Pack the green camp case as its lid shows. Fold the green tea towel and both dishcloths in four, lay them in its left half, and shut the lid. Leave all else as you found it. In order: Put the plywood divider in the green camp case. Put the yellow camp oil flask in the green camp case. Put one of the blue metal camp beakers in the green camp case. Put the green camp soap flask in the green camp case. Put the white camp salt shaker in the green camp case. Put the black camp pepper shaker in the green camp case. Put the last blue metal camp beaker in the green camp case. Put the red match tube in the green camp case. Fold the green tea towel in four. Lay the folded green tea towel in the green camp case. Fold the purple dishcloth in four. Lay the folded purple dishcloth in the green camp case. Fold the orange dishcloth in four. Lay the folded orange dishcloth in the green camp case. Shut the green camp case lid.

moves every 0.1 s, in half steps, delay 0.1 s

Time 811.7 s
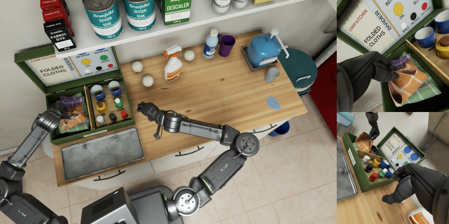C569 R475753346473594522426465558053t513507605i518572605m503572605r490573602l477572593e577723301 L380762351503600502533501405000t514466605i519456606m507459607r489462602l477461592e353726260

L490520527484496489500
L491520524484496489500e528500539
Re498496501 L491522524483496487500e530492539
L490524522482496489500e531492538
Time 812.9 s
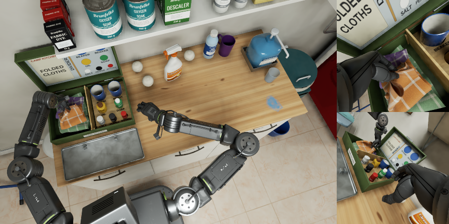C569 R475753346472594522426465558053t513507605i518572605m503572605r490573602l477572593e577723301 L376774363524593473535466413000t514466605i519456606m507458607r489462602l477461592e368727278

hold
hold
hold
L498500501502500499500
L497502503
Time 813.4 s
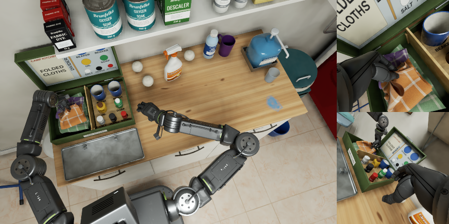C569 R475753346472594522426465558053t513507605i518572605m503572605r490573602l477572593e577723301 L376775363524593472535464413000t514466605i519456606m507458607r489462602l477461592e370727279

L496504508504500501500
L497504509
L496506512505500503500
L495506510505500503500
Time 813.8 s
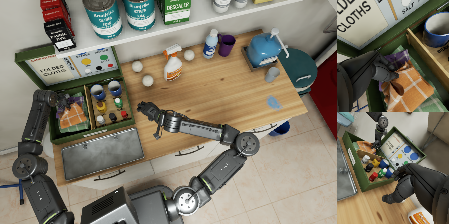C569 R475753346472594522426465558053t513507605i518572605m503572605r490573602l477572593e577723301 L375776365524593473535466413000t514466605i519456606m507458607r489462602l477461592e371727280

L495506510507500502500
L495506510507500502500
L497506509507500502500
L498506507505500503500
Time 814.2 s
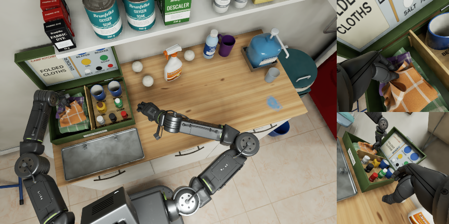C569 R475753346472594522426465558053t513507605i518572605m503572605r490573602l477572593e577723301 L374777368523595477536470412000t514466605i519456606m507459607r489462602l477461592e372728281

L499504504505500503500
L499504503
hold
hold
